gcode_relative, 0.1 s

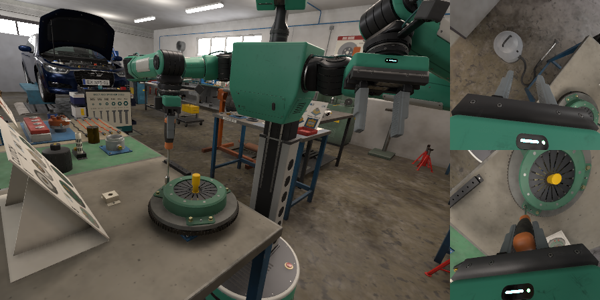R 524 -80 248, 0 0 -100, 45 89 0, 29. L 502 456 384, 43 21 -88, 42 -91 0, 45. Base. Camera 948 489 445, -74 -59 -33, -64 76 9

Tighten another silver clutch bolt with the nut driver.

T1 G91 G1 X0.1 Y-1.3 Z-0.1 A-0.2 B0.0 C11.0 S0.3
